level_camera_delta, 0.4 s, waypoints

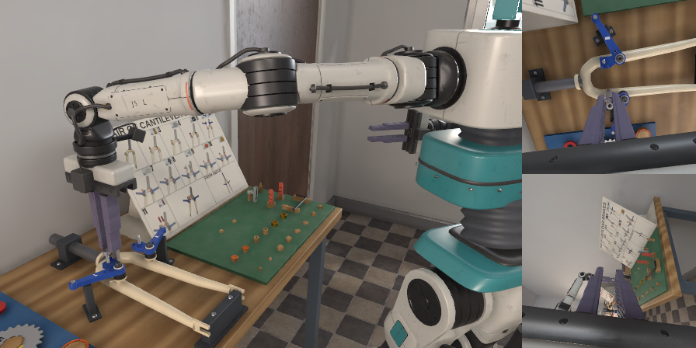R 338 315 1124, -97 0 -23, 0 100 0, 22. L -281 398 640, 0 100 0, 87 0 -49, 13. Base. Camera 513, 0 37 93, 100 -1 0

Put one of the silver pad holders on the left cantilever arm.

R499500500500500500500 L500509500500500500487
